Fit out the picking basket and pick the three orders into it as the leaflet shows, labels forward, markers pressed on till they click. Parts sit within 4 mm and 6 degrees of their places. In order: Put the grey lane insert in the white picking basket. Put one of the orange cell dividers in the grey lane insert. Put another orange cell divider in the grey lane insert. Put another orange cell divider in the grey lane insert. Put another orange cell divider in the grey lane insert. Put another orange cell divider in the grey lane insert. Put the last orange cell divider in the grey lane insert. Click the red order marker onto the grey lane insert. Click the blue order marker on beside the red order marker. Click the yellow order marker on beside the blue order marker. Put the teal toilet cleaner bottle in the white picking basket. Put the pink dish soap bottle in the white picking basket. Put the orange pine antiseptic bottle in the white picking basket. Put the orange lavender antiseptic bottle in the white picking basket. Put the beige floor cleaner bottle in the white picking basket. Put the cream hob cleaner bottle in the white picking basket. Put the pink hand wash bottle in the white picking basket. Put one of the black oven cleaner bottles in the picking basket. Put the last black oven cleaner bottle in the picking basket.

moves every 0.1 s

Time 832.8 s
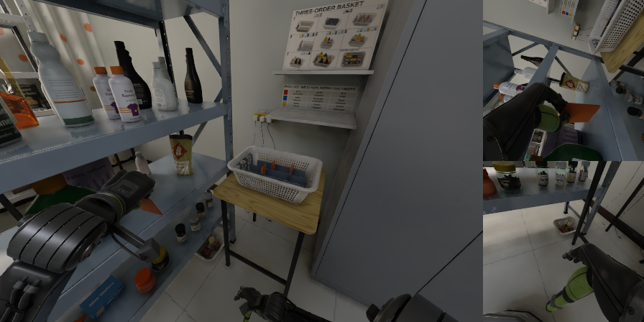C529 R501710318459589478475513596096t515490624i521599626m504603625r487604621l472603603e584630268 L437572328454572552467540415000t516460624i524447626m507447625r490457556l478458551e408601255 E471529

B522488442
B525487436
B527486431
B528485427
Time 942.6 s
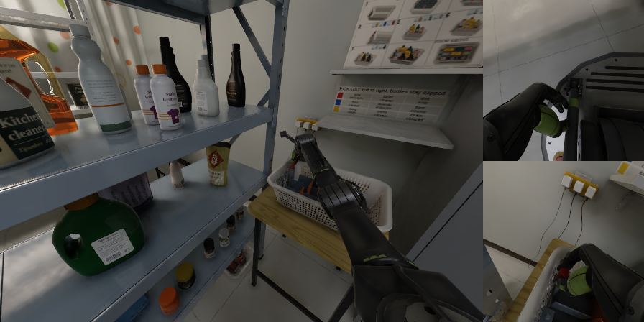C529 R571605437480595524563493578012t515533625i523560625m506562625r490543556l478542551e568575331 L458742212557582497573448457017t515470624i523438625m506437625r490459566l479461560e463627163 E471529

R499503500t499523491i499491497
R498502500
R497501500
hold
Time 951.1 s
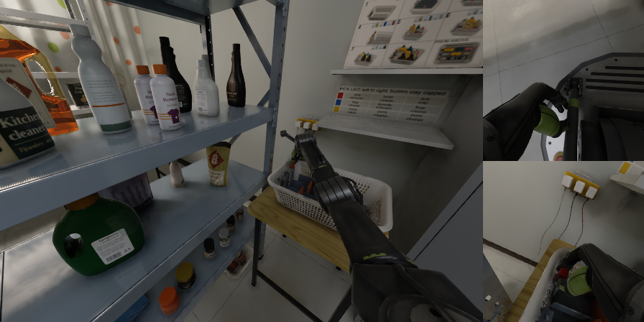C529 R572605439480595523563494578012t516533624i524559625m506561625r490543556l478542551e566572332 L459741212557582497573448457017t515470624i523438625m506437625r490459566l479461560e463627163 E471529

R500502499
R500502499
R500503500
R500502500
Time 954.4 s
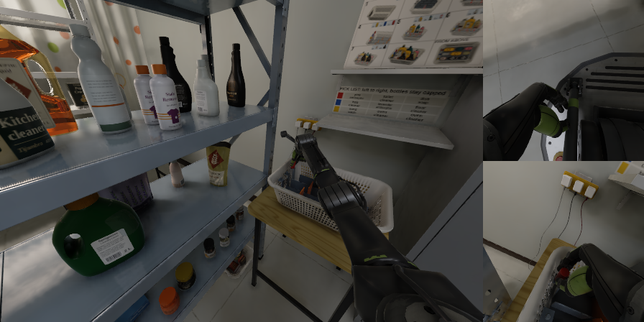C529 R571605437480595524563494578012t514533624i523559625m506562625r490543556l478542551e569576331 L458741212557582497573448457017t515470624i523438625m506437625r490459566l479461560e463627163 E471529

R499503500
hold
R498503499
R497502498
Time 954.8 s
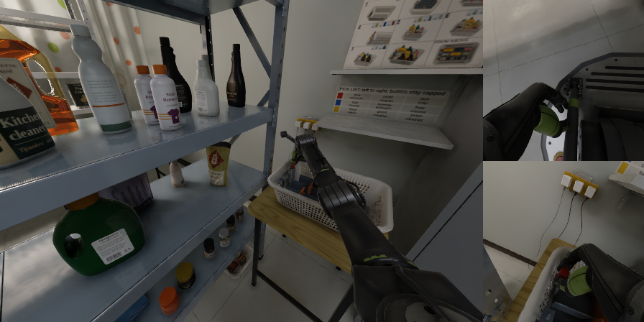C529 R571605437480595524563493578012t514534624i523559625m506562625r490543556l478542551e568576331 L458742212557582497573448457017t515470624i523438625m506437625r490459566l479461560e463627163 E471529

hold
R498501500
R496500499
hold
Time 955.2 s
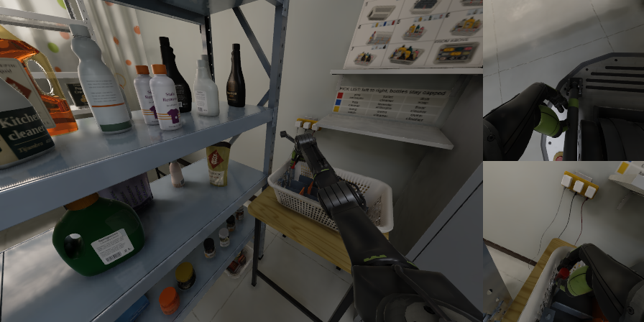C529 R571605437480595524563494578012t514534624i523559625m506562625r490543556l478542551e568576331 L458741212557582497573448457017t515470624i523438625m506437625r490459566l479461560e463627163 E471529

R497500500
R497499501
R497500501
R497501501
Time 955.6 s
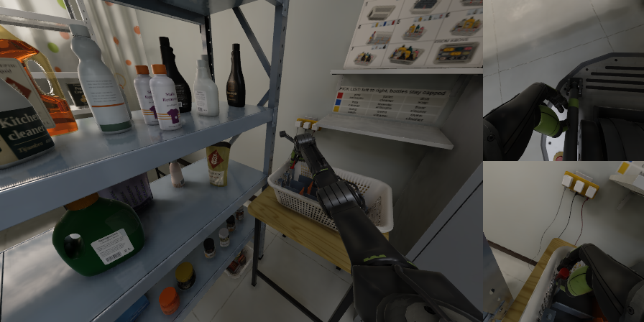C529 R570605437481595523563494578012t513533624i523559625m506562625r490543556l478542551e568575331 L458741212557582497573448457017t515470624i523438625m506437625r490459566l479461560e463627163 E471529

R497502500
R498502500
R498503501
hold
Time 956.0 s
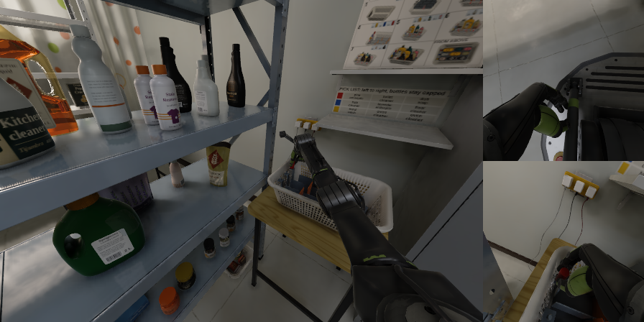C529 R570605438480595524563494577012t513534624i523559625m506562625r490543556l478542551e568575332 L458742213557582497573448457017t515470624i523438625m506437625r490459566l479461560e463627163 E471529

R497502501
R496501502
hold
hold
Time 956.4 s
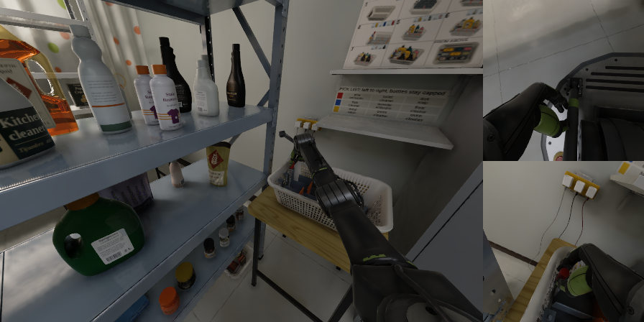C529 R570605438481595523563494577012t513533624i523559625m506562625r490543556l478542551e567575332 L458742213557582497573448457017t515470624i523438625m506437625r490459566l479461560e463627163 E471529

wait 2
R497502501
R497504501
R497507501
R497510501
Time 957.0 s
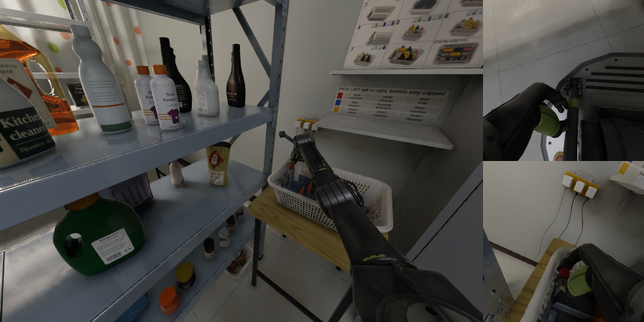C529 R570605438481595524563493577012t513533624i523559625m506562625r490543556l478542551e567575332 L458742213557582497573448457017t515470624i523438625m506437625r490459566l479461560e463627163 E471529

R497511501
R498513501
R498514501
R498514501t503523492
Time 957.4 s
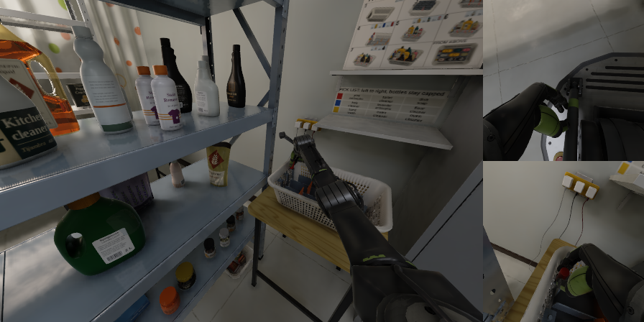C529 R570606439480595525563493577012t513534624i523559625m506562624r490543556l478542551e567576333 L459742213557582497573448457017t515470624i523438625m506437625r490459566l479461560e463627164 E471529

R498514501t505524491i499491497m500489496
hold
hold
R499502502499500500500
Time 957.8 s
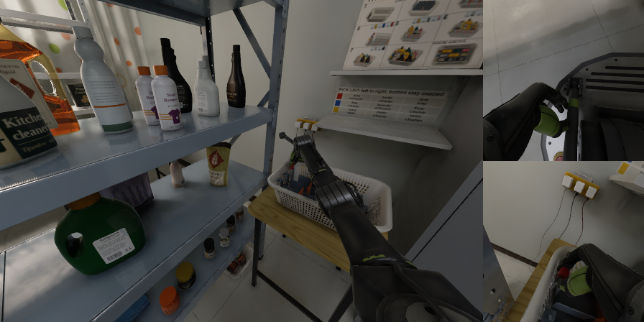C529 R570606439481595525563493578012t514534624i523559625m506562624r490543556l478542551e567576333 L459742213557582497573448457017t515470624i523438625m506437625r490459566l479461560e463627164 E471529

R498503501498500500500
R497505502
R498504501
hold
